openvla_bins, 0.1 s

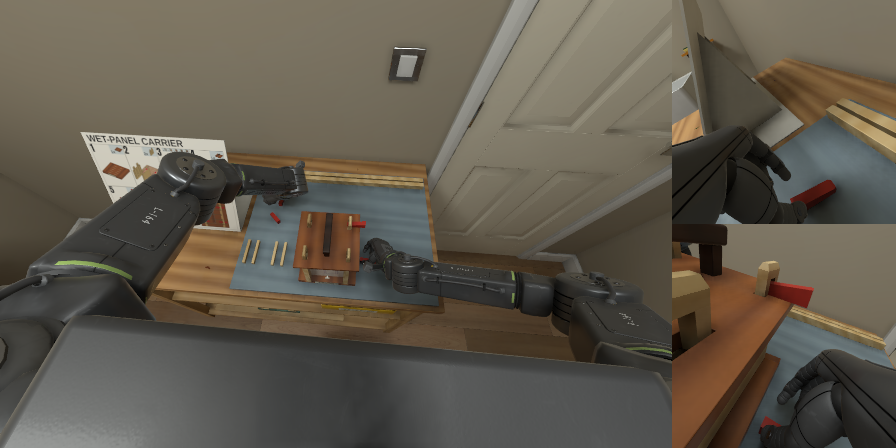R 88 95 734, -42 40 81, 13 -86 49, 14, tips 13 21 105, 13 57 105, 5 36 62, -8 34 55, -18 33 50. L -197 -94 841, 5 25 97, 98 15 -9, 14, tips 13 -21 104, 13 -57 105, 6 -36 62, -8 -34 55, -18 -32 49. Base. Head 5 60. Camera 740, 0 -50 -87

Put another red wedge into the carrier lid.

129 129 131 128 128 128 44 128 128 128 128 128 128 128 128 128 128 128 128 128 128 128 128 128 128 128 128 128 43 128 128 128 128 128 128 128 128 128 128 128 128 128 128 128 128 128 128 128 128
